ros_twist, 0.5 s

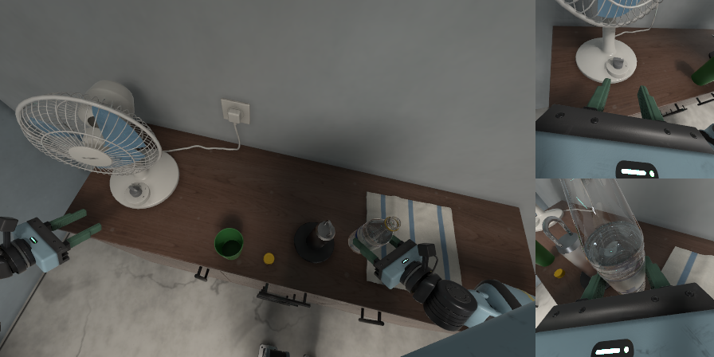R 487 -5 112, 64 61 -48, 70 -72 2, 60. L 353 689 119, 79 -35 -51, -41 -91 -2, 48. Camera 270 248 745, 44 5 -89, 22 -97 6

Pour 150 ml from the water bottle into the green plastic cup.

right_twist: {linear: {x: -0.210, y: 0.055, z: -0.002}, angular: {x: 0.02, y: 0.25, z: 0.52}}
right_gripper: {position: 0.050}
left_twist: {linear: {x: 0.000, y: 0.000, z: 0.000}, angular: {x: 0.00, y: 0.00, z: 0.00}}
left_gripper: {position: 0.048}
